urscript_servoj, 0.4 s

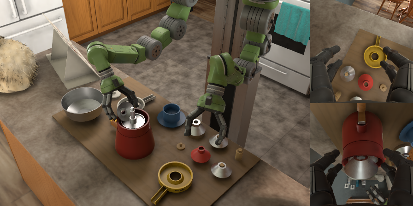R joints -3 28 36 51 164 138 -34, 622 -23 173, 2 57 -82, -100 2 0, 94, tips 19 -55 147, 18 55 147, -18 55 147, -18 -55 147. L joints 14 -28 86 72 139 110 -119, 563 343 240, 59 25 -77, 38 -93 -1, 93, tips 18 55 147, 18 -54 147, -18 -54 147, -18 54 147. Torso joints 797. Base. Camera 1249 840 1057, -53 -57 -63, -72 69 -1
servoj([-0.0574, 0.4831, 0.6357, 0.8956, 2.8654, 2.4090, -0.5936]) # right
rq_move(65) # right
set_thumb([0.019, -0.055, 0.147]) # right
set_index([0.018, 0.055, 0.147]) # right
set_middle([-0.018, 0.055, 0.147]) # right
set_ring([-0.018, -0.055, 0.147]) # right
servoj([0.2472, -0.4829, 1.4984, 1.2522, 2.4293, 1.9155, -2.0839]) # left
rq_move(68) # left
set_thumb([0.018, 0.055, 0.147]) # left
set_index([0.018, -0.054, 0.147]) # left
set_middle([-0.018, -0.054, 0.147]) # left
set_ring([-0.018, 0.054, 0.147]) # left
set_torso([0.797])
set_base([0.000, 0.000, 0.0000])

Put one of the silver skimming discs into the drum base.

servoj([-0.0589, 0.4921, 0.6300, 0.8891, 2.8684, 2.4035, -0.5915]) # right
rq_move(68) # right
set_thumb([0.019, -0.053, 0.146]) # right
set_index([0.018, 0.052, 0.146]) # right
set_middle([-0.018, 0.053, 0.146]) # right
set_ring([-0.018, -0.053, 0.146]) # right
rq_move(67) # left
set_base([0.000, 0.000, 0.0002])
